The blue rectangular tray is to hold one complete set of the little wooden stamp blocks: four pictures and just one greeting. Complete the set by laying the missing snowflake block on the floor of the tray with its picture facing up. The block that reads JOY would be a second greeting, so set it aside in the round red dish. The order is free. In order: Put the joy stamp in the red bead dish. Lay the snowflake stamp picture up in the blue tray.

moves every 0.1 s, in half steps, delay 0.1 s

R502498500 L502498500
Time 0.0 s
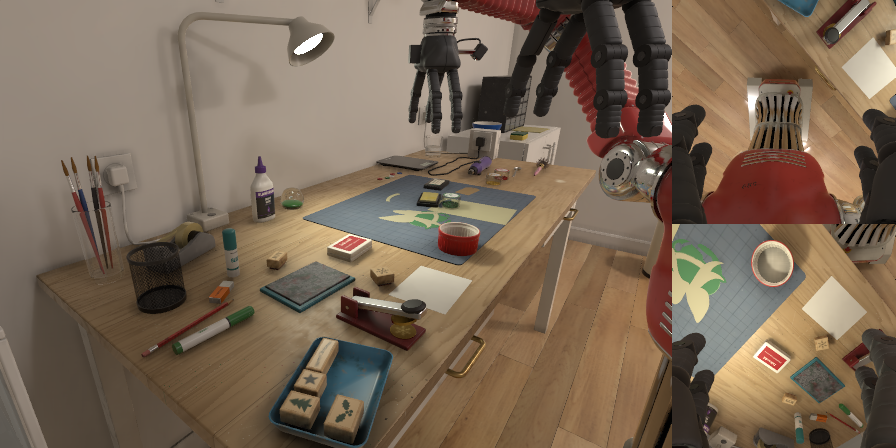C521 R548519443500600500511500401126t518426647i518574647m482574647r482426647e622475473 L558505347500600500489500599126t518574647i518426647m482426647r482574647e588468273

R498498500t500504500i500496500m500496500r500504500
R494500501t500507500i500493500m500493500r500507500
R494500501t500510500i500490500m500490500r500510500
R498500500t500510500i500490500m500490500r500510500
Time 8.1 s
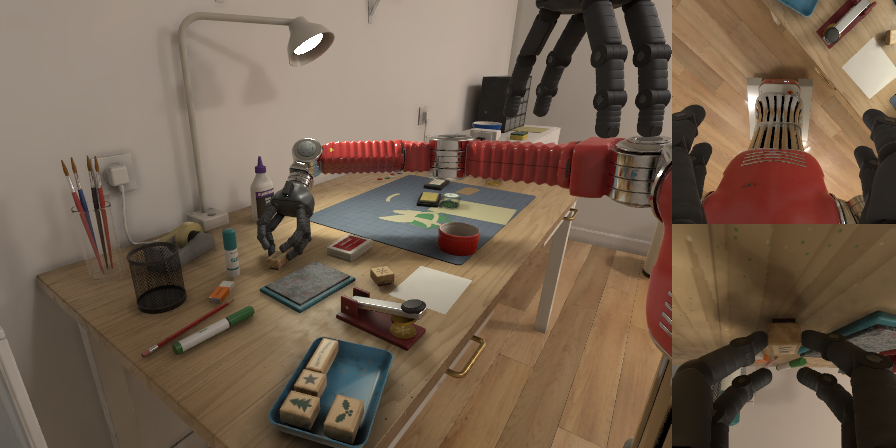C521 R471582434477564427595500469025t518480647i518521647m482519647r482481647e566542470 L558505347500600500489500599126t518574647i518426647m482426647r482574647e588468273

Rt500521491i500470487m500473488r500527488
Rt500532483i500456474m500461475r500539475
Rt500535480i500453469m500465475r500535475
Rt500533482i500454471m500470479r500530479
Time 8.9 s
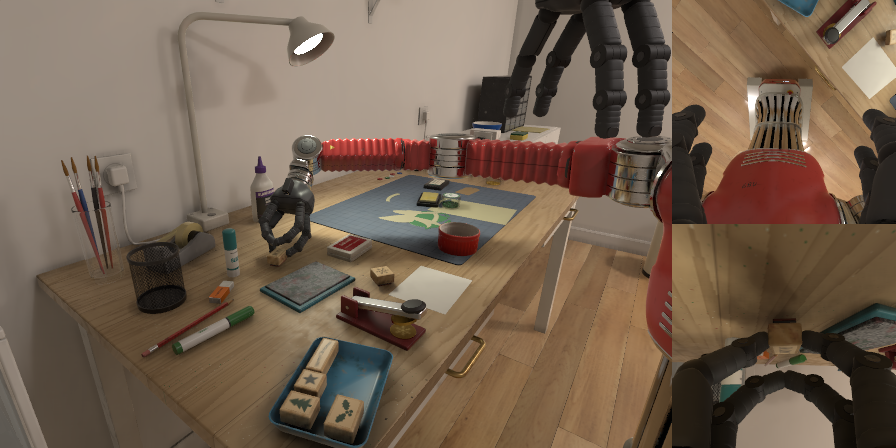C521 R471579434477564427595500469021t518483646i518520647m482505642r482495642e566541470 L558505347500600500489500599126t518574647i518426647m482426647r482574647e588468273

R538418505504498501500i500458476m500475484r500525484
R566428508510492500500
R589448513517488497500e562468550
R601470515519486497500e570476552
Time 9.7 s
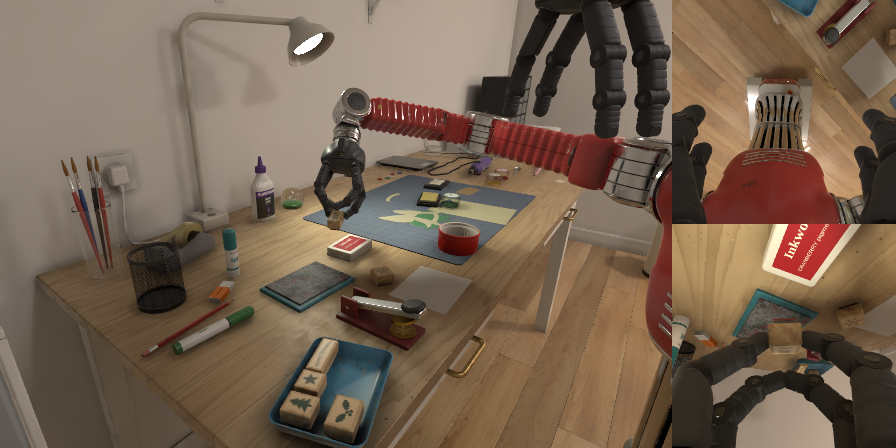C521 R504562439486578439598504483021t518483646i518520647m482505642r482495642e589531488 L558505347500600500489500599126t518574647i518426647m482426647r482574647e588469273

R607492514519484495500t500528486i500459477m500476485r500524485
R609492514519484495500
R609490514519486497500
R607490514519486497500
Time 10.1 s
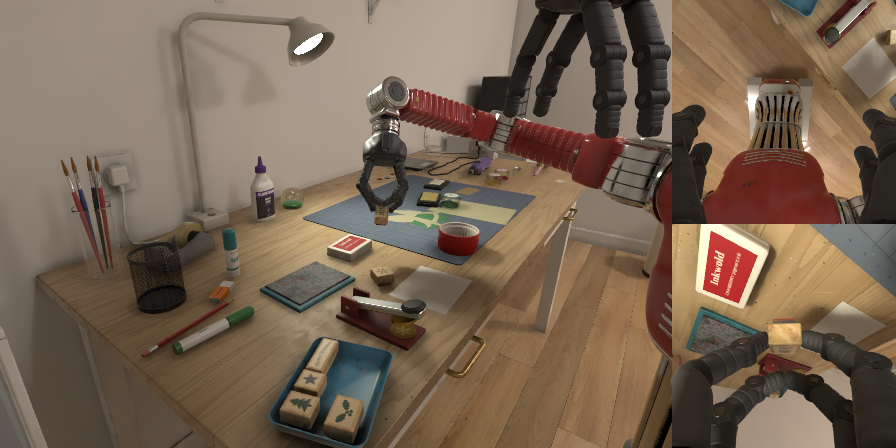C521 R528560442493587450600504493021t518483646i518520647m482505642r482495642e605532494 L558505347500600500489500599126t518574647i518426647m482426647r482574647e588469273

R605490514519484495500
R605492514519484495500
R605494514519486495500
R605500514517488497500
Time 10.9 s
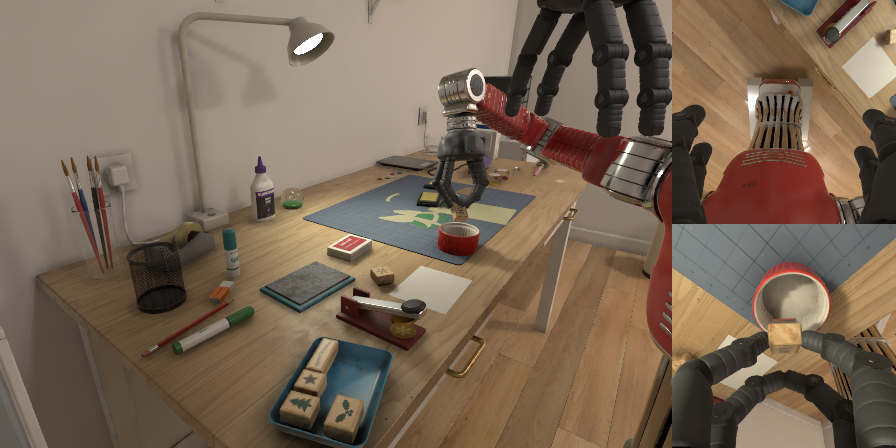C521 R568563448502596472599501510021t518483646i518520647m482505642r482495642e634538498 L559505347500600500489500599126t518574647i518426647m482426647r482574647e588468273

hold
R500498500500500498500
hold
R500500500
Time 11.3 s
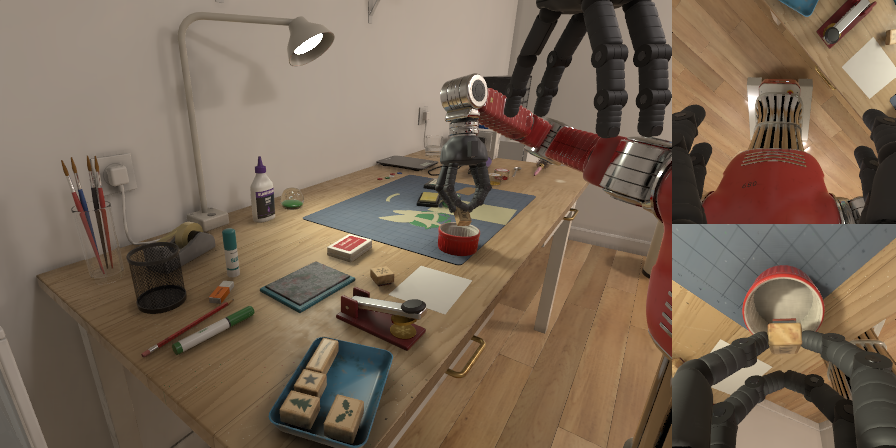C521 R570565448503596472599500511021t518483646i518520647m482505642r482495642e637538498 L558505347500600500489500599126t518574647i518426647m482426647r482574647e588468273

R502512498
R502528498
R502538500
R502542500
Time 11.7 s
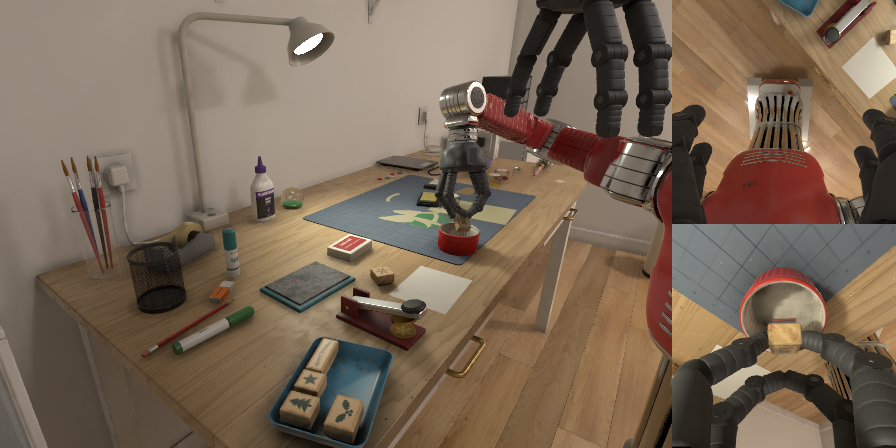C521 R570569448503596472599500511021t518483646i518520647m482505642r482495642e638538497 L558505347500600500489500599126t518574647i518426647m482426647r482574647e588468273

R502534498
R502522500
R500510500
hold
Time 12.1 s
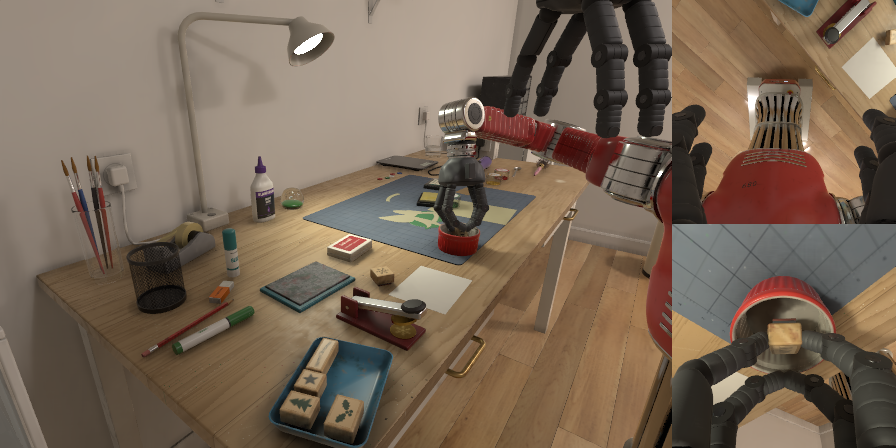C521 R570576448503596472599500511021t518483646i518520647m482505642r482495642e640538497 L558505347500600500489500599126t518574647i518426647m482426647r482574647e588468273

hold
hold
R502496500502500500500t500515494i500477491m500487493r500513493
Rt500499500i500499500m500499500r500501500
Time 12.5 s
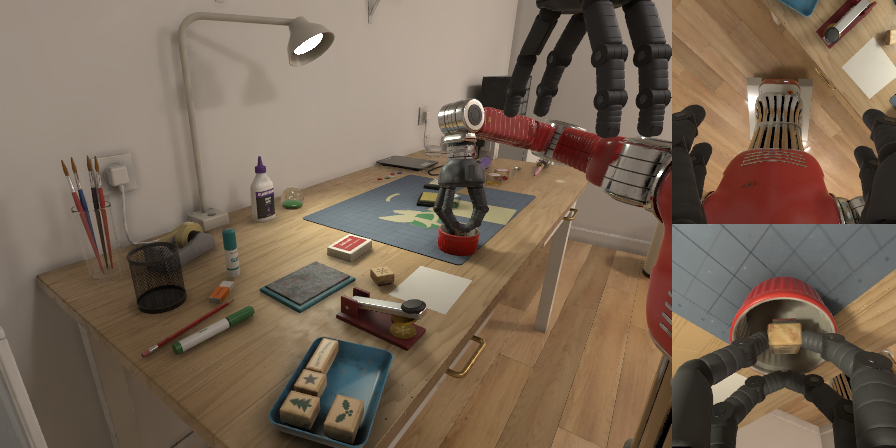C521 R570576448503596473599500511021t518483646i518520647m482505642r482495642e641538497 L558505347500600500489500599126t518574647i518426647m482426647r482574647e588468273

Ri500501500m500501500r500499500
hold
Rt500500499m500500499r500500499
Ri500500499m500500499r500500499
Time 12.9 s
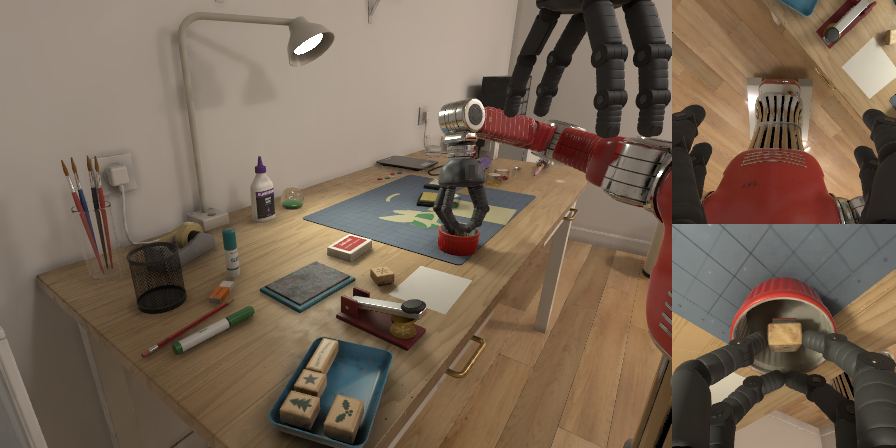C521 R570576448503596473599500511026t518480646i518522647m482507642r482493642e640538497 L558505347500600500489500599126t518574647i518426647m482426647r482574647e588468273

Rt500496499i500504499m500504500r500496500
Rt500494501i500505500m500511503r500489503
Rt500495501i500504500m500513504r500487504
Rt500499500i500500501m500512503r500488503
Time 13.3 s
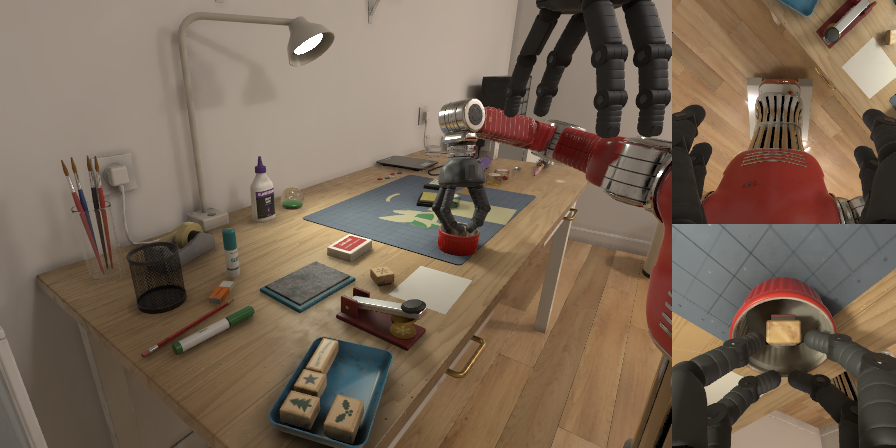C521 R570576448503596473599500511034t518476646i518526646m482513644r482487644e640538497 L558505347500600500489500599126t518574647i518426647m482426647r482574647e588468273

Rt500501500i500498500m500507502r500493502
R500496500m500504501r500496501
R500480500
R498460498t500499500i500501500m500503500r500497500e483506503
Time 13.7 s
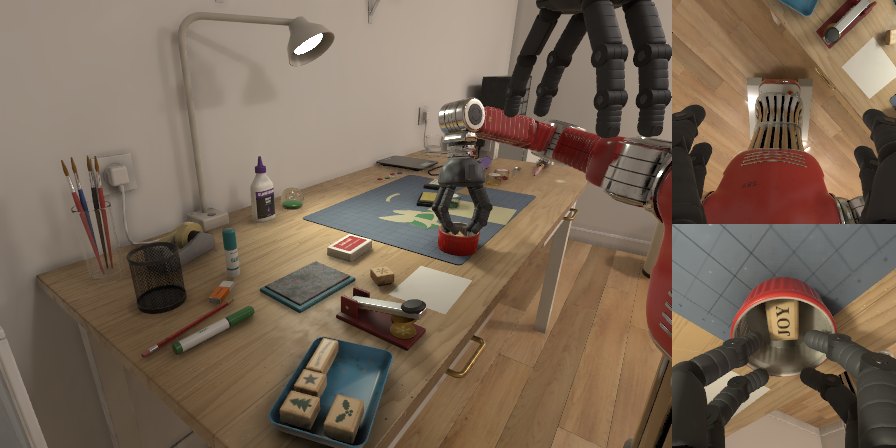C521 R570576448503596473599500511033t518476646i518525647m482522646r482478646e640538497 L558505347500600500489500599126t518574647i518426647m482426647r482574647e588468273

R477446481500498500500t500495500i500504500m500506500r500494500
R452442465500496500500t500492500i500508500m500509500r500491500
R428456448500492500500t500493500m500508500r500492500
R418476438500490500500
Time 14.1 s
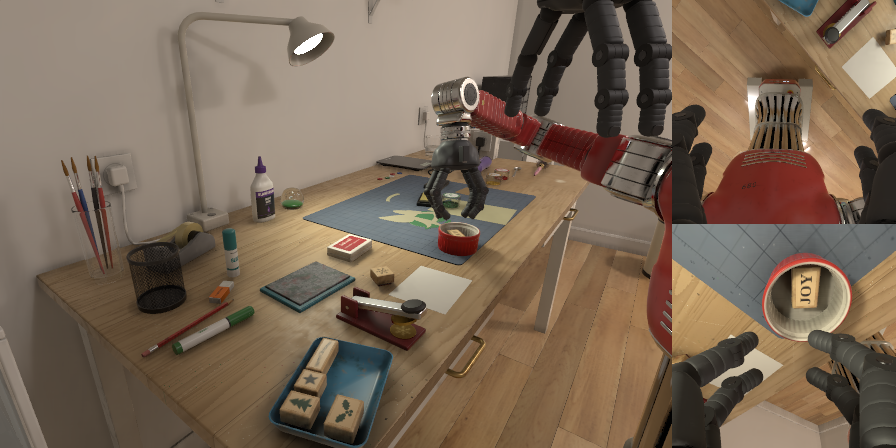C521 R562565443504596473599500513044t518470647i518530647m482529646r482471646e630536498 L558505346500600500489500599126t518574647i518426647m482426647r482574647e588468273

R414490435502488500500t500498500
R413496435502488502500
R411498434500488502500
R413500435500488502500
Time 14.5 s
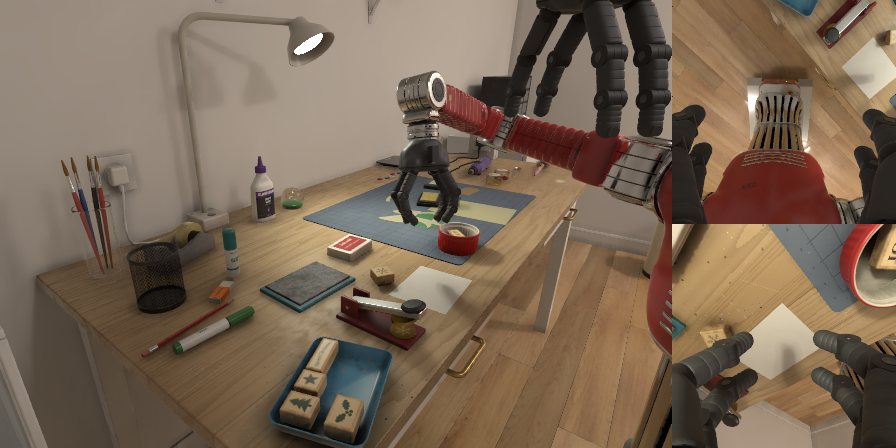C521 R543563429506597475598500522049t518467647i518533647m482533646r482467646e604530494 L558505346500600500489500599126t518574647i518426647m482426647r482574647e588468273

R414512435500488502500
R422524441500490502500
R446534461500494502500e449500468
R473538481
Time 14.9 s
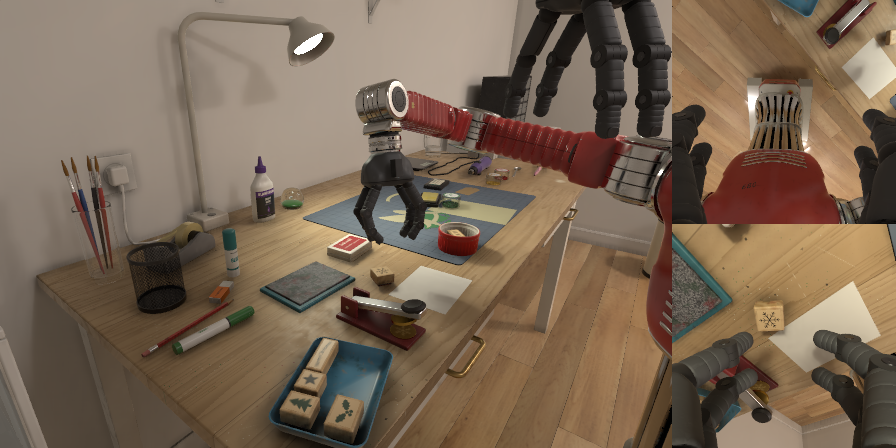C521 R525567415509596475595499530050t518467647i518533647m482533646r482467646e582529483 L558505346500600500489500599126t518574647i518426647m482426647r482574647e588468273

R493526495
R500508500500500502500
hold
hold
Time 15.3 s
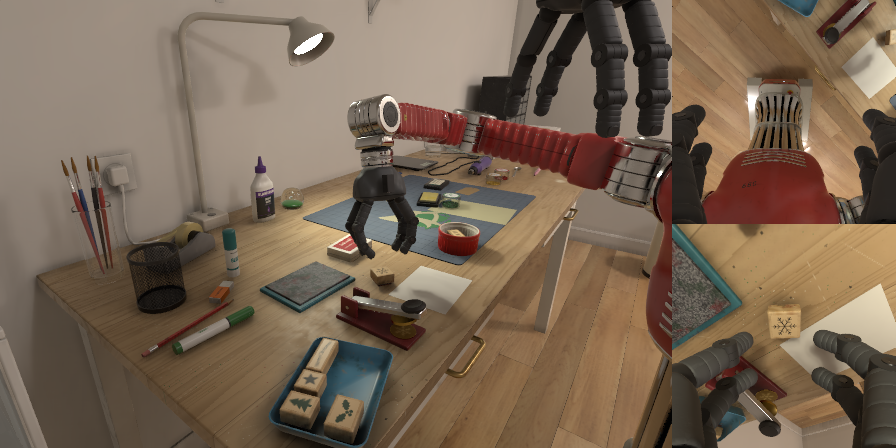C521 R523572414508597475595500531050t518467647i518533647m482533646r482467646e579530481 L558505347500600500489500599126t518574647i518426647m482426647r482574647e588468273

R505512497500498500500
R508528491
R506540491
R503542494t500502500i500498500m500499500r500501500
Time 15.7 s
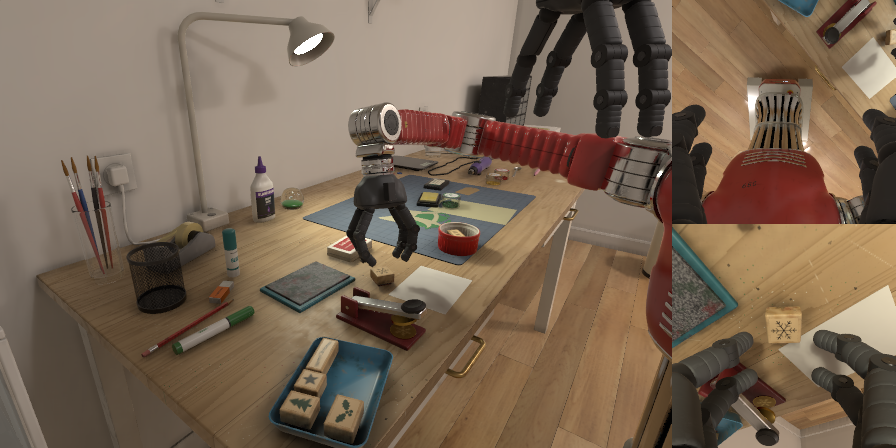C521 R523577412508597475595500532050t518467647i518533647m482533646r482467646e579531481 L558505347500600500489500599126t518574647i518426647m482426647r482574647e588468273

R504534499t500505500i500495500m500495500r500505500
R502522500t500508500i500491500m500492500r500508500
R502510500t500510500i500489500m500489500r500511500
Rt500511500i500488500m500489500r500511500
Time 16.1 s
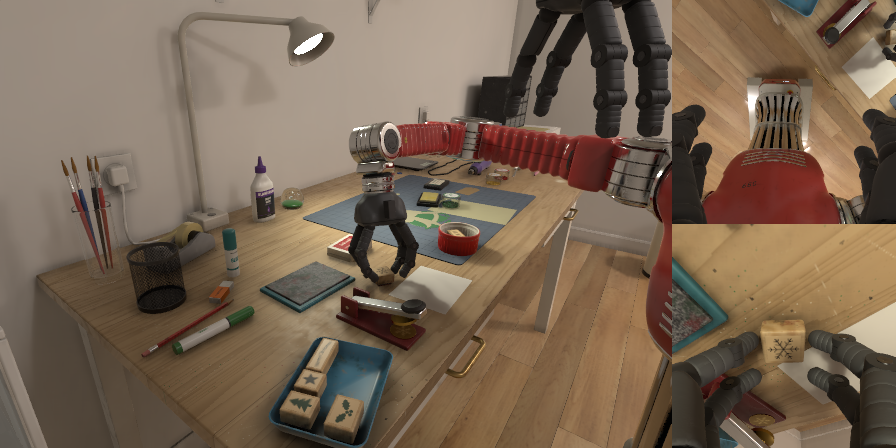C521 R524584412508597475595500531038t518473647i518527647m482527646r482473646e579533482 L558505347500600500489500599126t518574647i518426647m482426647r482574647e588468273

Rt500505500i500493500
Rt500512495i500481492m500485494r500515494
Rt500525488i500464481m500471484r500529484
Rt500534481i500453470m500462475r500538475
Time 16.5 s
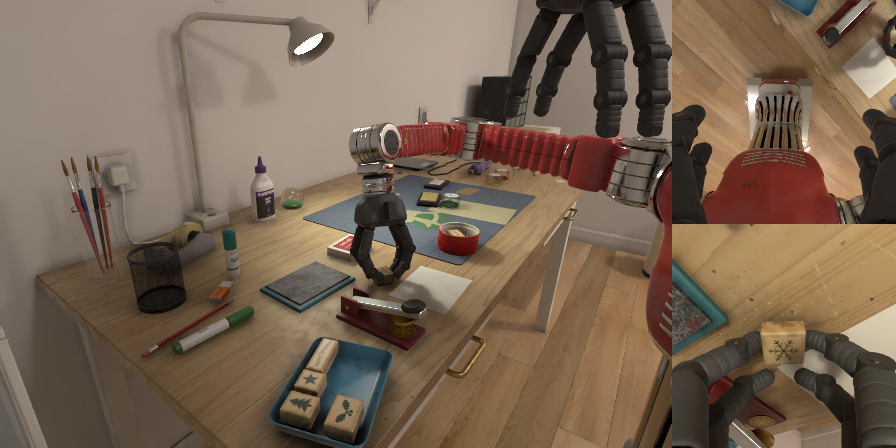C521 R524584412508597475595500531031t518476647i518523647m482513644r482487643e579533482 L558505347500600500489500599126t518574647i518426647m482426647r482574647e588468273

Ri500455472m500474483r500526483
Rt500536481i500452470m500474484r500526484
R502492500t500535482
R502476500
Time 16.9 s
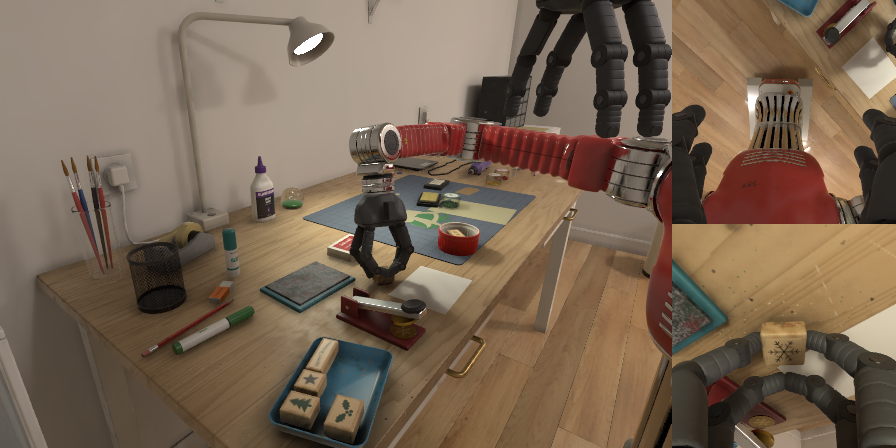C521 R524584412508597475595500531029t518478646i518523646m482505639r482495639e579533482 L558505347500600500489500599126t518574647i518426647m482426647r482574647e588468273

R500454500500498500500
R500428498500496500500
R501410494500492500500e486468487
R498400479502480500500e469460472
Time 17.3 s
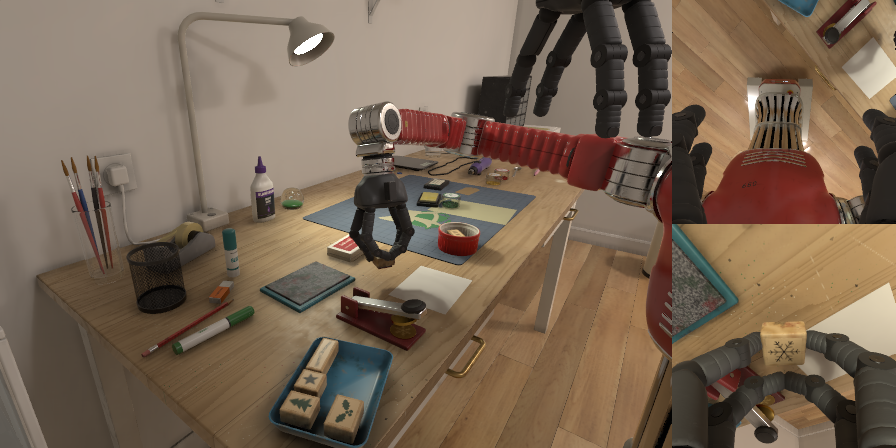C521 R523573412509596475594500533029t518478646i518523646m482505640r482495640e579531481 L558505347500600500489500599126t518574647i518426647m482426647r482574647e588468273

R492404458502470500500e453460457
R484428432500468500500e438468440
R479452415500468500500e434472429
R478474402500466500500e432478418
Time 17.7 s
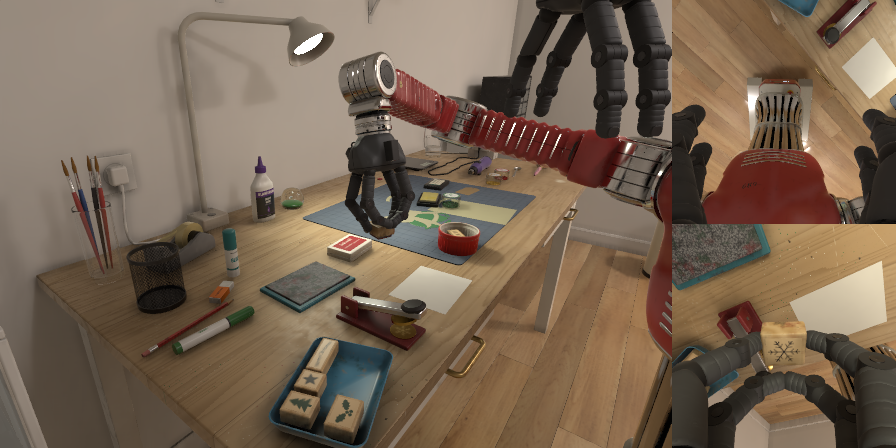C521 R521555401513597478585500553029t518478646i518523646m482505640r482495640e569523472 L558505347500600500489500599126t518574647i518426647m482426647r482574647e588468273

R477486396500466500500e437480413
R475496394500466500500e438492405
R475498396500466502500e445494402
R476500398500468502500e454492400
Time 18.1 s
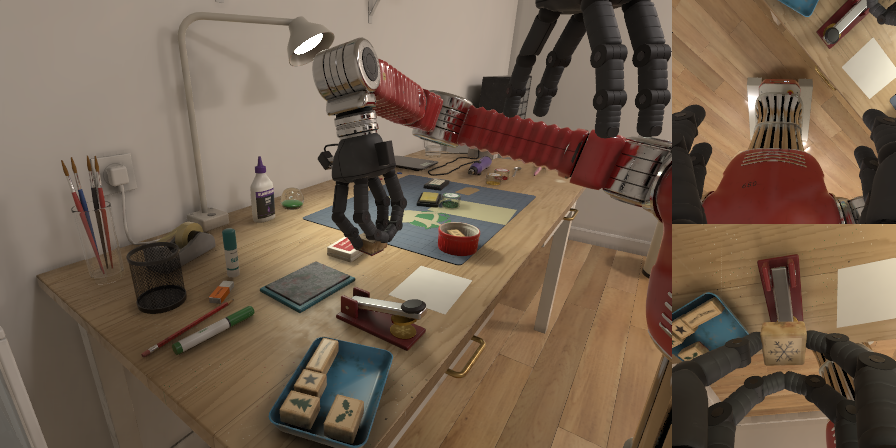C521 R515553378519597483568499573029t518478646i518523646m482505640r482495640e555519453 L558505347500600500489500599126t518574647i518426647m482426647r482574647e588468273

R476502400500468502500
R476516400500466500500
R480538409500468500500
R484562432498470502500
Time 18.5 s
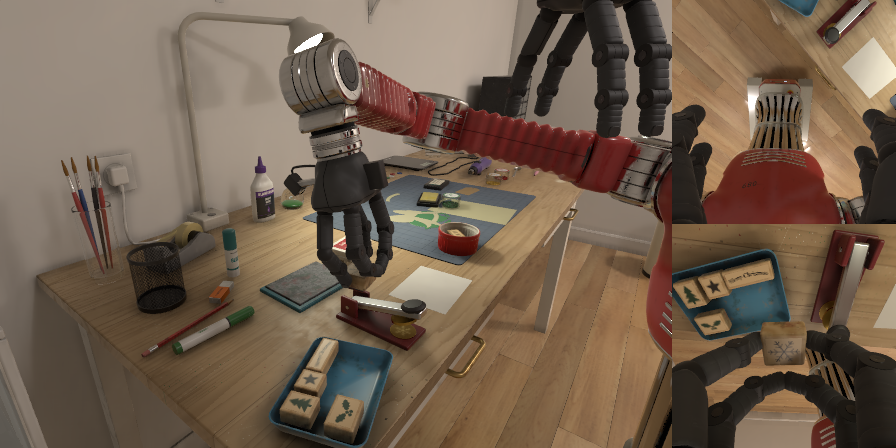C521 R510556356523597489548499588029t518478646i518523646m482505640r482495640e546518429 L558505346500600500489500599126t518574647i518426647m482426647r482574647e588468273

R490576455498472502500
R494566479500482502500
R500548492
R502524500
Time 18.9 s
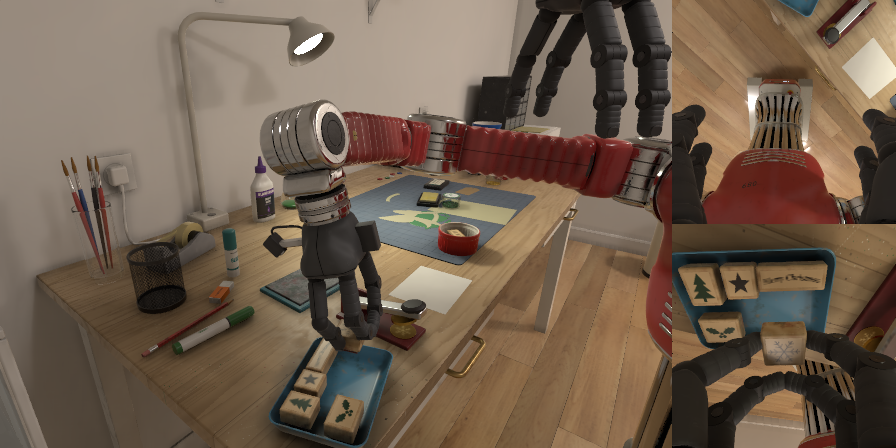C521 R508571348525597492532499595029t518478646i518523646m482505640r482495640e543525417 L558505346500600500489500599126t518574647i518426647m482426647r482574647e588468273

R502506502
hold
hold
R502512500
R500526498500498500500
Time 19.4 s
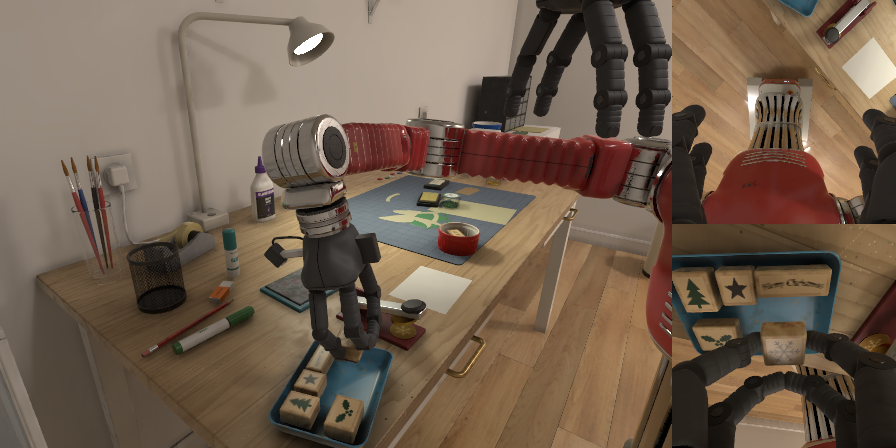C521 R508573348524597492532500595029t518478646i518523646m482505640r482495640e542527418 L558505347500600500489500599126t518574647i518426647m482426647r482574647e588468273

R500534498
R500532498
R502526500
R502518500
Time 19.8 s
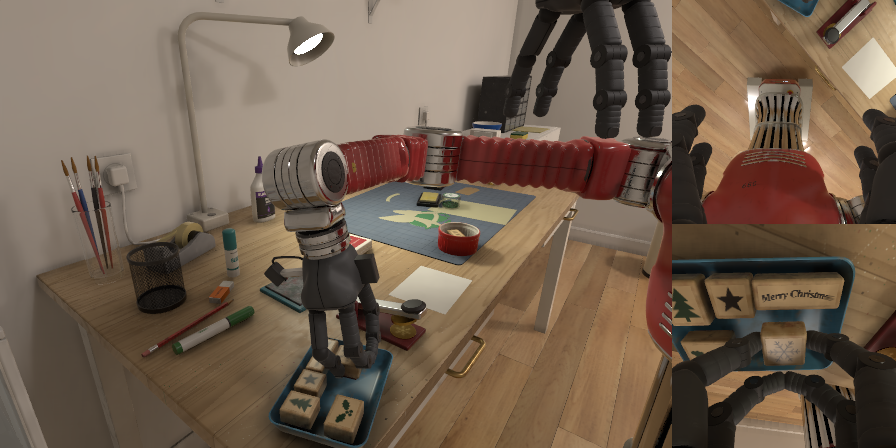C521 R508580348524597492532500595029t518478646i518523646m482505640r482495640e542531418 L558505346500600500489500599126t518574647i518426647m482426647r482574647e588468273

R502508500
hold
hold
hold
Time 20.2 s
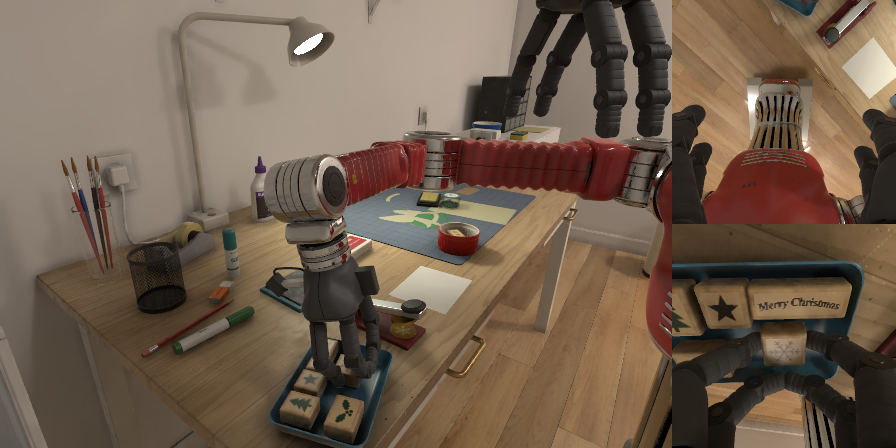C521 R508583348524597492532500595029t518478646i518523646m482505640r482495640e542532418 L558505347500600500489500599126t518574647i518426647m482426647r482574647e588468273

Rt500519493i500472489m500486492r500514492
R502498500500500502500t500501500i500499500m500499500r500501500
Rt500499500i500500501m500501500r500499500
R502496500i500500499
Rt500500499i500500499
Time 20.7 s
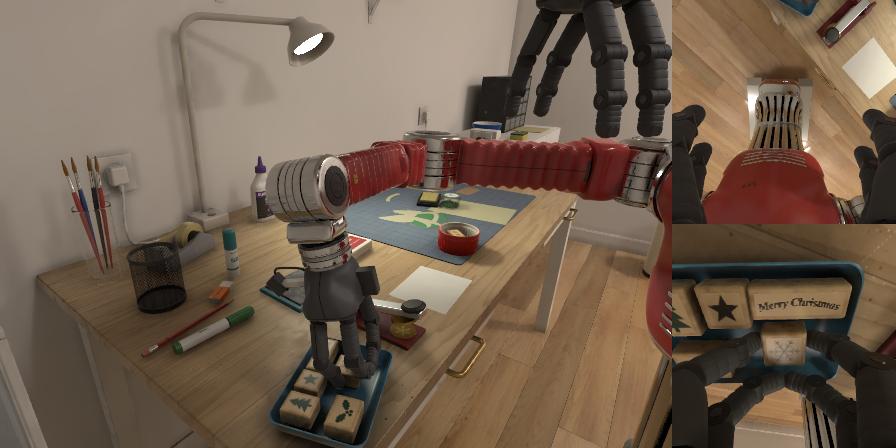C521 R508583348524597492532500595033t518476646i518525647m482507641r482494641e542532419 L558505347500600500489500599126t518574647i518426647m482426647r482574647e588468273

Rt500500499m500500499r500500499
Rt500496500i500504500m500504501r500496501
Rt500493500i500505500m500514504r500486504
Rm500517505r500483505
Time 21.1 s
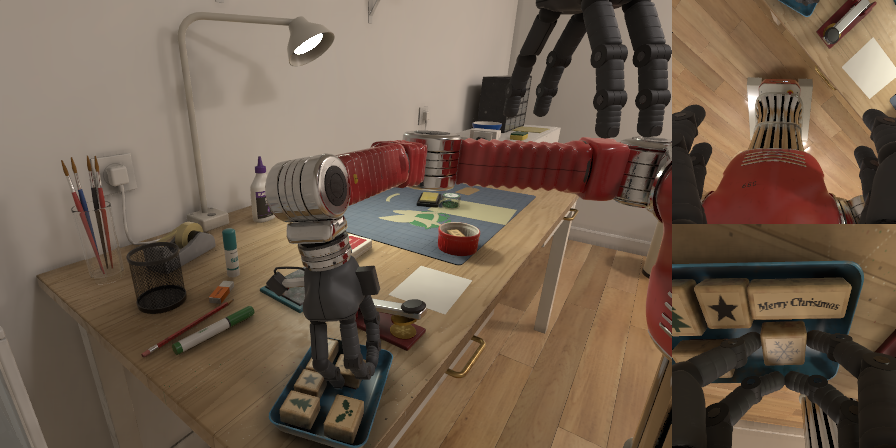C521 R508583348524597492532500595036t518474646i518526646m482508640r482492640e542532419 L558505347500600500489500599126t518574647i518426647m482426647r482574647e588468273

Rt500498500i500501500m500516504r500484504
R502494500
R502480500t500502500m500506501r500494501
R502462500t500499501i500502500m500506501r500494501
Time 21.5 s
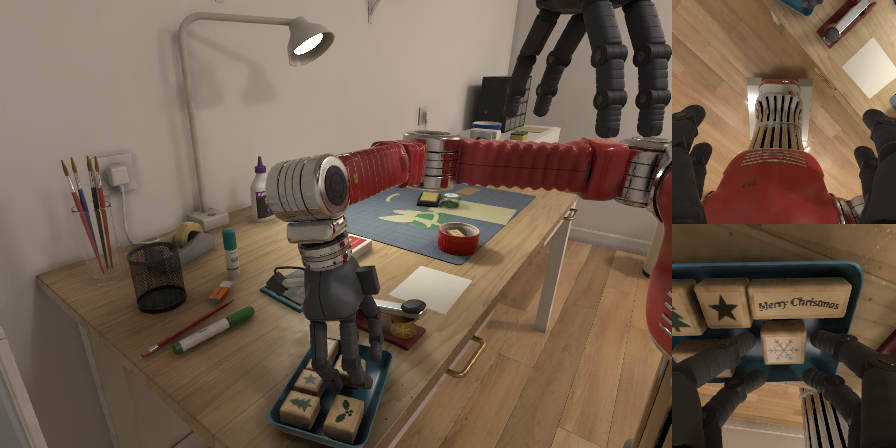C521 R508583348524597492532500595044t518469646i518529646m482525645r482475645e542532419 L558505347500600500489500599126t518574647i518426647m482426647r482574647e588468273

R500440500t500497501i500504500m500506501r500494501
R500420500
R502412498500500498500
R502412498e506448481
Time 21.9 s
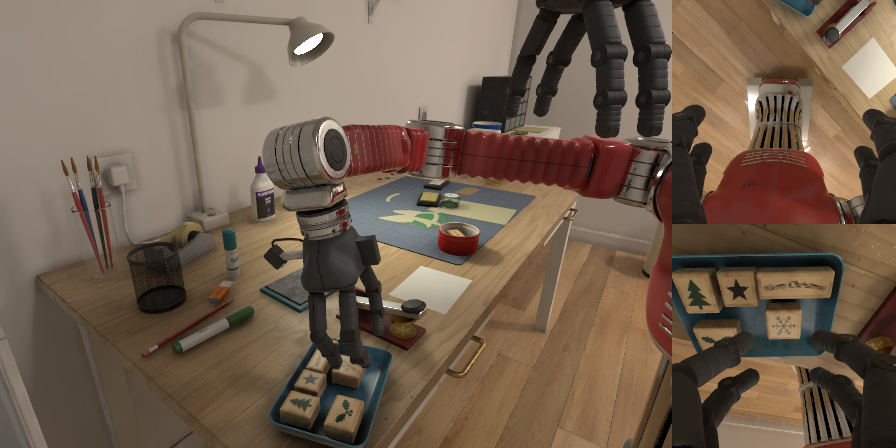C521 R508572348524597492532500595049t518468647i518532646m482531647r482469647e542526417 L558505347500600500489500599126t518574647i518426647m482426647r482574647e588468273

R502430500m500501500r500499500e508452489
R502450500e509456494
R502476500
hold
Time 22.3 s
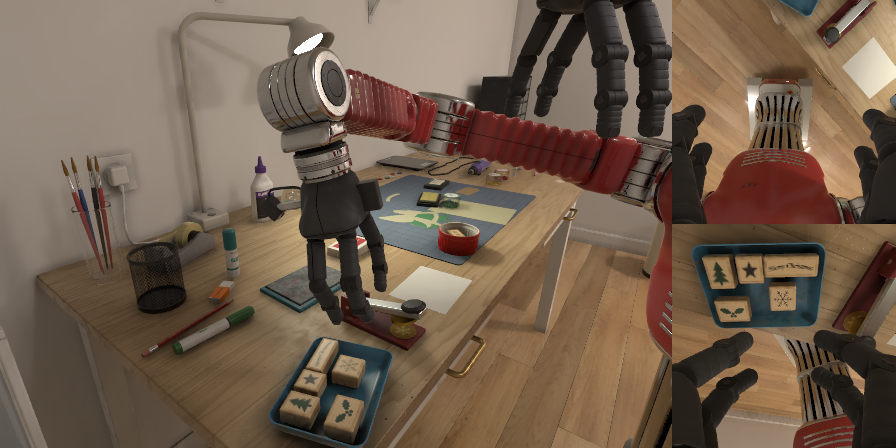C521 R508557348524597492531500595050t518467647i518533646m482533647r482468647e544516415 L558505347500600500489500599126t518574647i518426647m482426647r482574647e588468273

hold
hold
hold
hold
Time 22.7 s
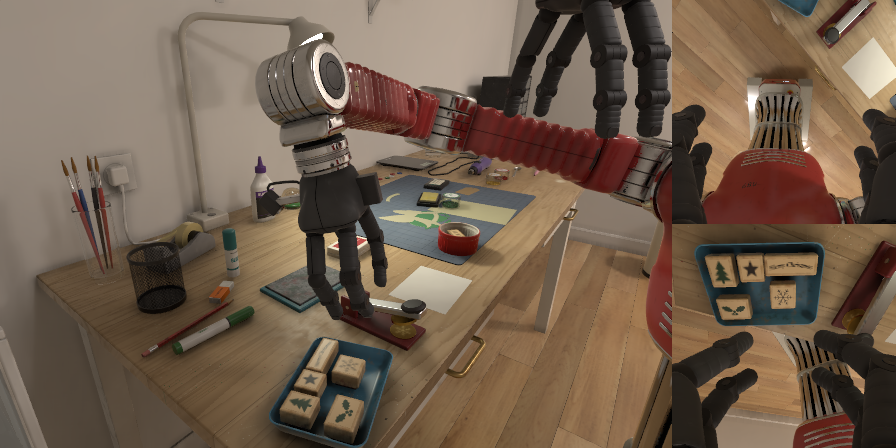C521 R508556348525597492532500595050t518467647i518533646m482533647r482467647e544515415 L558505347500600500489500599126t518574647i518426647m482426647r482574647e588468273

hold
hold
hold
hold
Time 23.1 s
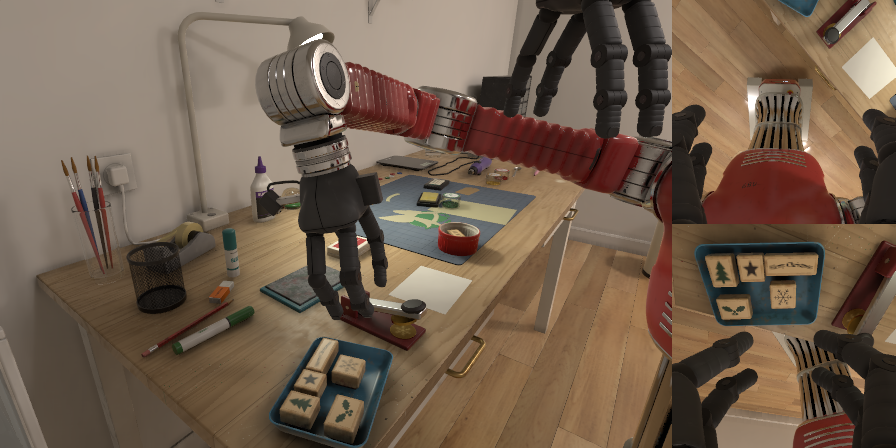C521 R508556348525597492532500595050t518467647i518533646m482533647r482467647e544515415 L558505346500600500489500599126t518574647i518426647m482426647r482574647e588468273

done
